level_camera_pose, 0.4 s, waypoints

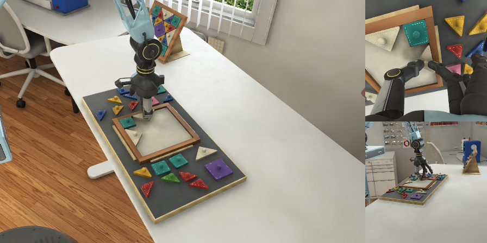R -78 753 926, -1 100 7, -26 -7 96, 7, tips 0 -17 176, 30 111 167, 0 14 178, -30 111 167. Base. Camera 822, 5 65 76, 100 -8 0
R480688482499600507474493596007t500500500i500500500m500500500r500500500 B500500500

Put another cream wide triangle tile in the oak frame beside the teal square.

R480689482499600507474493596000t500503499m500496499
